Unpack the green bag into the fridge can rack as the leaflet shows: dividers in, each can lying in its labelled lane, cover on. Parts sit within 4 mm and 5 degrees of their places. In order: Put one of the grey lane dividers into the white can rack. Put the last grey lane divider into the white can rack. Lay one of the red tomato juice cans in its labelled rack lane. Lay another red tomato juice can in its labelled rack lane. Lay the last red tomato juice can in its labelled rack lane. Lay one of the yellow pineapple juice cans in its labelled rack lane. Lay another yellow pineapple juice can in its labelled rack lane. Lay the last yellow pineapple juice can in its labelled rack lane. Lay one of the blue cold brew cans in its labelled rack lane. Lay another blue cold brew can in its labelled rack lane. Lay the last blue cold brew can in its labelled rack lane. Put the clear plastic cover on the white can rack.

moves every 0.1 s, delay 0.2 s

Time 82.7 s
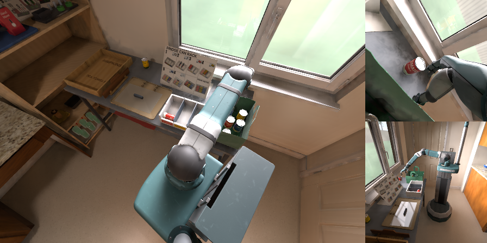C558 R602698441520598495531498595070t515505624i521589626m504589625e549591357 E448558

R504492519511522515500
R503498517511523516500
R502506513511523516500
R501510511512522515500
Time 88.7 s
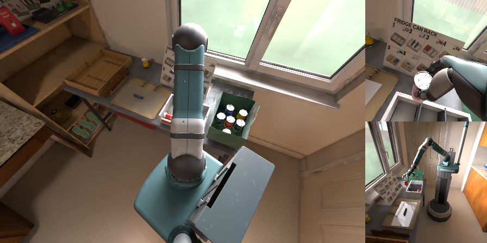C558 R495676438463592515549506587047t515517624i521578625m504578625e505555354 E448558

R442510491502490502500
R443514491502490501500
R445518491502491501500
R446521490502491502500
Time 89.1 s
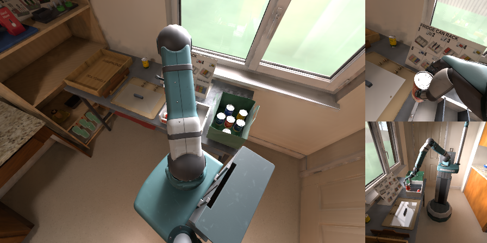C558 R471679434459590512536504593047t515517624i521578625m504578625e494556354 E448558

R448523491502491502500
R449525491502491502500
R450527491502491502500
R453529491502492502500
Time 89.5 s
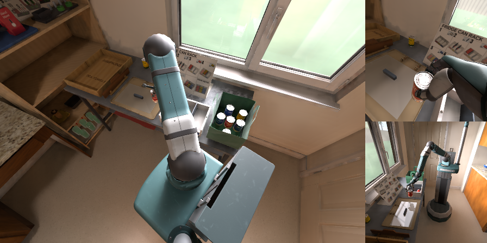C558 R449689430456589509523502597047t515517624i521578625m504578625e482564357 E448558

R466531493502494501500
R480531496501497501500
R492525498
R498516499
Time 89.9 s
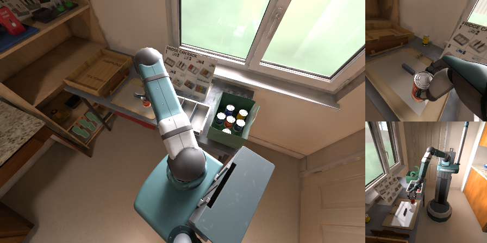C558 R432702426454589506513500599047t515517624i521578625m504578625e472576359 E448558

R500507499
hold
R501500500
hold
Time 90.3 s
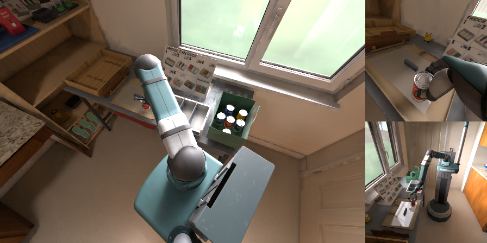C558 R430708426453588506513500599047t515517624i521578625m504578625e470583361 E448558

hold
hold
R500500500t502516498i499490499m500494499
Rt500499500i500499500m500499500
Rt500498500i500502500m500502500
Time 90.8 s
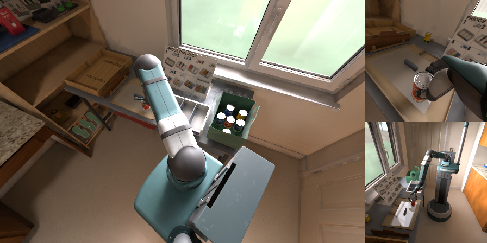C558 R430708426453588506513500599047t516516624i521578625m504578625e470583361 E448558

Rt500497500i500504500m500505500
Rt500491500i500510500m500510500
Rm500508500
Rt499495500i500503500m500503500
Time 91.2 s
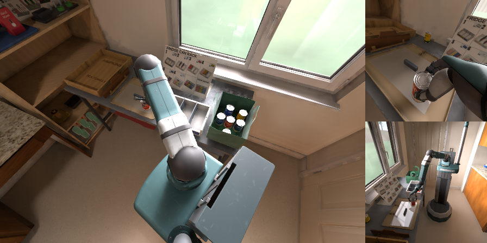C558 R430708426453588506513500599054t516513625i521581626m504581626e470583361 E448558

Rt499500500m500499500
R500500500502497498500t500495500i500505500m500505500
R499500499505492494500
R498501498508487490500
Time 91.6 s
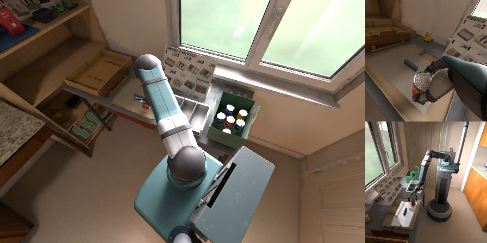C558 R430708426454588506512500599065t515506625i521586626m504586626e470583361 E448558

R498501498511484487500
R498501498513482485500
R498501497513482484500
R498502497513482484500
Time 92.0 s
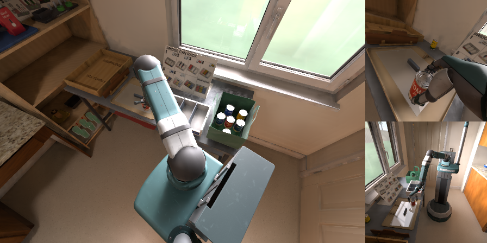C558 R430709426467594511491486599076t515501625i522592626m504592626e469584361 E448558

R497502497514483484500
R497503497514483484500
R497503497514483484500
R498503497514484484500
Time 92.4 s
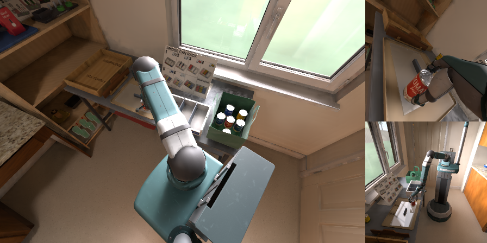C558 R430710425485596524461472587076t515501625i522592626m504592626e467585361 E448558

R498504497515484483500
R498505497515485483500
R498506497515485483500
R499506497515486483500
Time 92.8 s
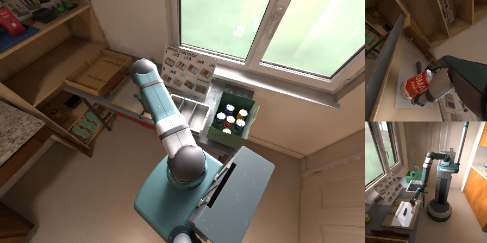C558 R430711425500590543434468568076t515501625i522592626m504592626e465587360 E448558

R499506498515486483500
R499506498516486482500t500504500i500496500m500495500
R499507498516487482500
R499508498516488482500
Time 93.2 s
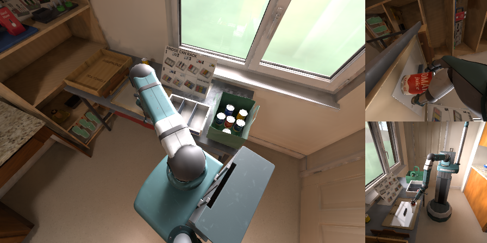C558 R430713424510576564414475544076t515501625i522592626m504592626e463592360 E448558

R500509498516488482500t499500500i499500500m500500499
R500508498515489483500t500510500i499494500m500497499
R500506499513492486500t500503500i500496500m500495500
R500504500509495491500t500510500i500489500m500488501
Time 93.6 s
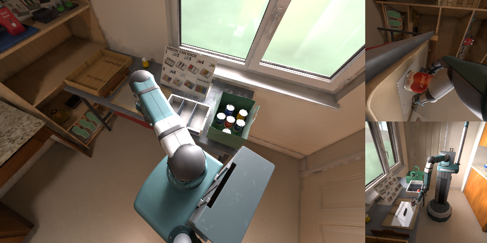C558 R430716424515555582403491523069t515504625i521589626m504588625e461599360 E448558

R500502500504497496500t500510500i500489500m500488501
R500501500501499499500i500489500m500493500
Rt500499499i500499499m500498499
R500500500500500500500t501515498i500491498m500494498
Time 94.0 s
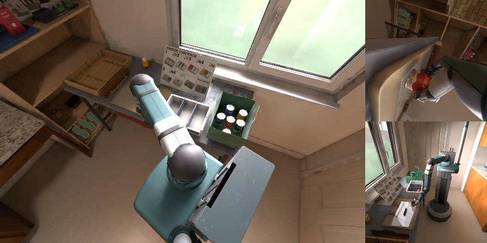C558 R430717424514544589401500516050t515513625i521578626m504578626e460603360 E448558

R500494500t502530493i500481496m500489497
R501484500t503540489i499476494m500486496
R506474500496504505500t503538489
R516470500490509512500t503540488i499474493m500484496
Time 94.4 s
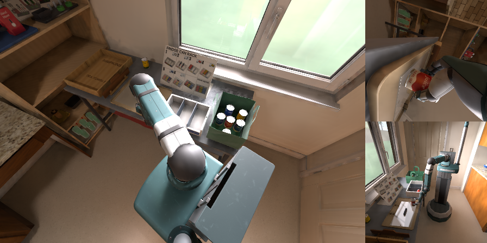C558 R430715424514544589401500516048t516514624i521577625m504577625e460603360 E448558

R523470501486513517500
R526471501485515519500t502539488
R528473501485516519500t502538489
R529475501485517519500t502536490i499476494m501486496
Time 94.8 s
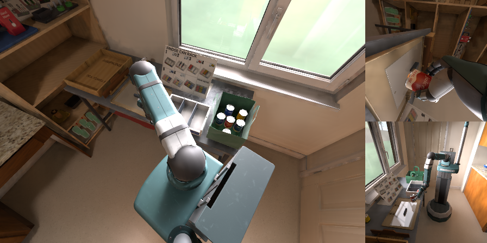C558 R437704424517560578406486531047t516515624i521576625m504576625e464589360 E448558

R529477501485518519500t501534491i499478495
R530480500486518518500t501532492i500479496m501487497
R531483499486519518500t501531493i500480496m500488497
R532486499486519517500t501530493i500481496
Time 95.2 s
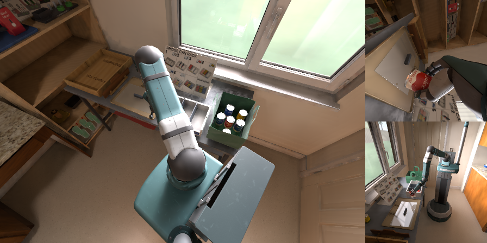C558 R448694423515580558424472558047t516514625i521576625m504576626e472574359 E448558

R532489498486520516500t500529494m500488497
R533491497486521516500t500528494i499482496m501489497
R533491497486521515500t500527494
R533492496486521515500t501528494
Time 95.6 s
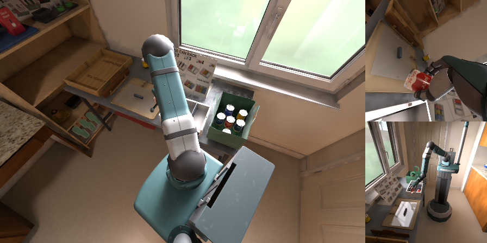C558 R461689422506593536452471583047t515514625i521576625m504576626e481564357 E448558

R531493496486522514500t502532492i499481495m500488496
R529495496487522514500t502534491i499479495m500487496
R525497497487522514500t503535491i499478495
R520499497487522514500t503536490m500487496
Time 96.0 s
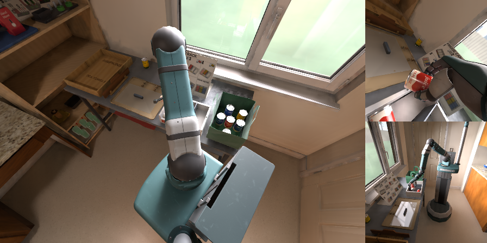C558 R474687419493599516487484598047t515514625i521576625m504576626e490557354 E448558

R515502498488522514500
R512504499488523514500t503535491
R509509499490520512500
R506516499493514508500t502533492i500478495
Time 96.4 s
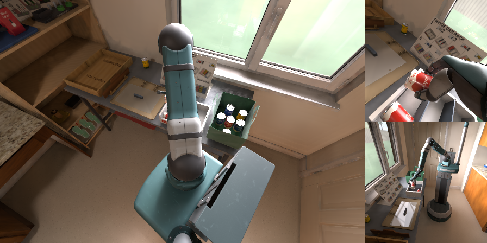C558 R480687418474597502522504598047t515514624i520576625m504576626e495555353 E448558

R504515500496507504500
R502508500t502531492i500480495
Rm501488497
R501499499500500500500
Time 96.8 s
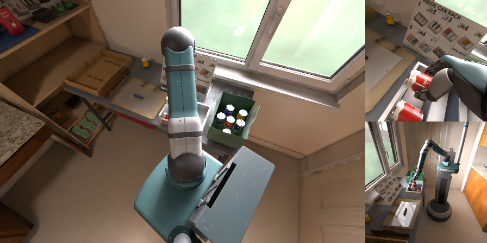C558 R482693417465593498538516591047t515514625i521576625m504576626e496558356 E448558

hold
R500499500
R500501501499501500500
R500506501498502501500
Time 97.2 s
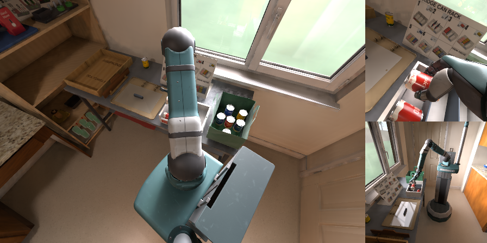C558 R482693417464593498538516591047t515514624i521576625m504576626e497559356 E448558

R501509500498502501500
R501510500
R499509501
R497508501499500500500
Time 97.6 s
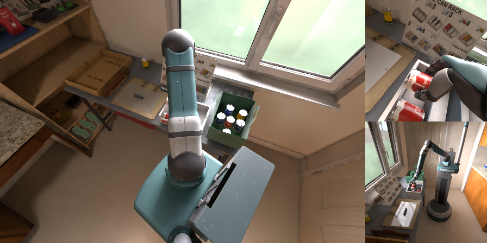C558 R482696417463593497540519590047t515514624i521576625m504576626e496561358 E448558

R497508501500500500500t503532493
R499510500504500500500
R500510499505500500500
hold
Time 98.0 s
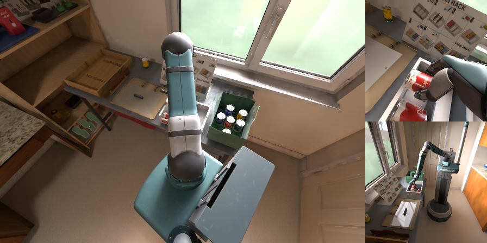C558 R481700418463593497540518590047t515514624i521576625m504576626e496564360 E448558

hold
Rt504533492
hold
R501504499504500500500
R502512497511499500500
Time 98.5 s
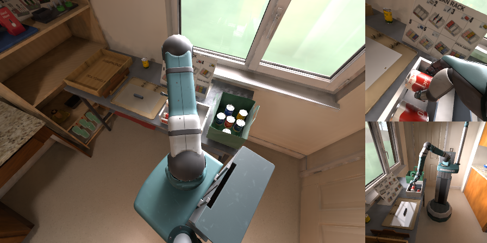C558 R481702418463593500539515591047t515514624i521576625m504576626e496566361 E448558

R502519496516499500500
R502524496516500501500
R502523497512500501500
R501518499
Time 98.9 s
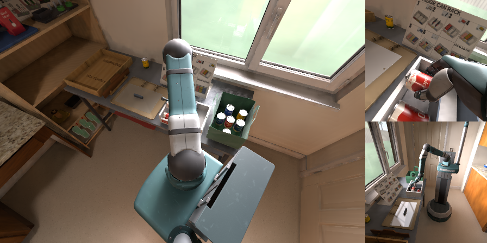C558 R482706417463592513538503592047t515514624i521576625m504576626e496572364 E448558

R500512499t501518497i499490498m500494498
Rt499500500i500499500m500499500
Rt500498500i500502500m500502500
Rt500496500i500504500m500504500
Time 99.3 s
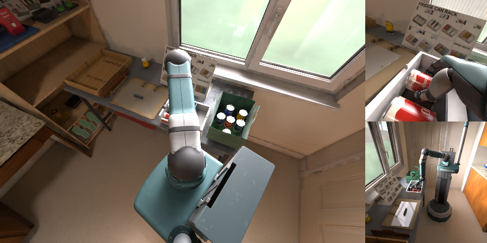C558 R482715417462590522538493592048t515514624i521576625m504576626e495583368 E448558

Rt501494500i500509500m500509500
R500500500t501495500
Rt500498500i500505500m500505500
Rt500501500i500501500m500501500
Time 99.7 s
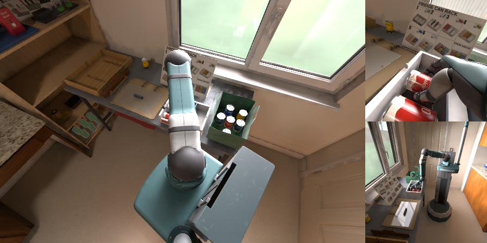C558 R482715417462590522538493592057t515509625i521580625m504581626e495583368 E448558

R500495500t500502500
R500485500t500502500
R500471500
R500458499
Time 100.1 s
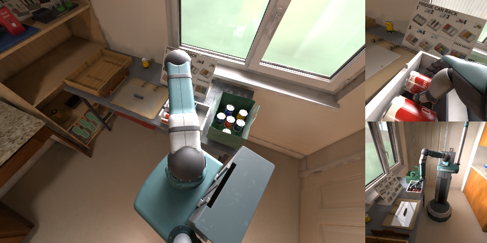C558 R482714417462590522538494592063t515507624i521585625m504585626e495583368 E448558

R508452497500500498500t500496500i500504500m500504500
R520455494500500495500
R531459491500500493500t500497500
R537462490500500492500
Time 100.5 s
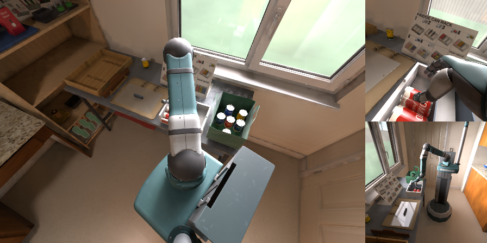C558 R484698416463590522538493592063t515508625i521586625m504586626e497567362 E448558

R541464489499501491500
R542465489498501491500
R543466488498501490500
R544466488498501490500
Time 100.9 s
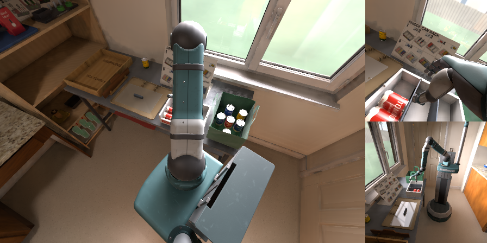C558 R499681412473594523538488592069t515505625i521589625m504589626e505551351 E448558

R544466488497501491500
R545466488497501491500
R546469488496501491500
R548471488495502491500
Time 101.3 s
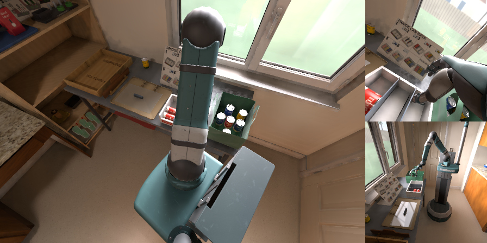C558 R518666408487597520537486592069t515505625i521589625m504589626e512538336 E448558

R550476487495502491500
R552483485494501490500
R554495484493501490500
R554507485493501491500
